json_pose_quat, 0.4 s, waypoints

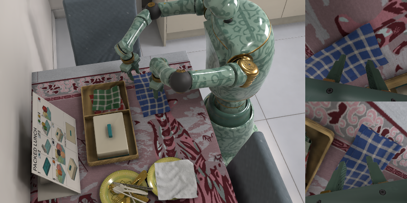R 534 -101 86, -21 3 -98, -69 -71 13, 43. L 434 52 93, 1 -2 -100, 65 76 -1, 43. Base. Camera 675 1277 1629, -10 -61 -79, -98 19 -1
{"right": {"position": [0.534, -0.101, 0.086], "rotation": [0.028, 0.919, -0.381, -0.102], "gripper": 0.043}, "left": {"position": [0.434, 0.052, 0.093], "rotation": [0.005, 0.347, 0.938, -0.006], "gripper": 0.043}, "base": [0.000, 0.000, 0.000]}

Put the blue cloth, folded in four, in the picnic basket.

{"right": {"position": [0.531, -0.058, 0.070], "rotation": [0.010, 0.980, -0.159, -0.115], "gripper": 0.047}, "left": {"position": [0.404, 0.002, 0.072], "rotation": [0.054, 0.141, 0.989, 0.001], "gripper": 0.046}}
